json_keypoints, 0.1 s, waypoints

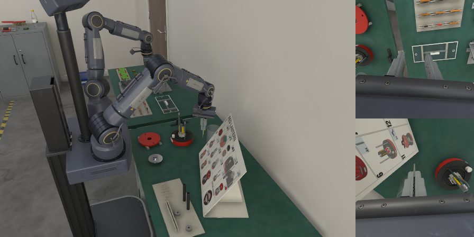R 555 -111 171, -1 -1 -100, -82 58 0, 1. L 381 371 308, 0 0 -100, 20 98 0, 40. Base. Camera 59 -1211 983, 26 81 -53, 95 -31 -1
{"right": {"points": [555.2, -109.8, 291.4, 563.3, -116.8, 171.4, 545.8, -104.5, 171.4]}, "left": {"points": [380.2, 371.8, 428.2, 386.6, 400.9, 308.1, 374.7, 342.1, 308.3]}, "base": [0.0, 0.0, 0.000]}

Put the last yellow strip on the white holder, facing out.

{"right": {"points": [534.2, 1.6, 282.9, 544.3, -0.1, 162.9, 524.5, 2.5, 162.9]}, "left": {"points": [379.8, 371.6, 428.2, 386.4, 400.6, 308.2, 374.8, 341.8, 308.3]}}
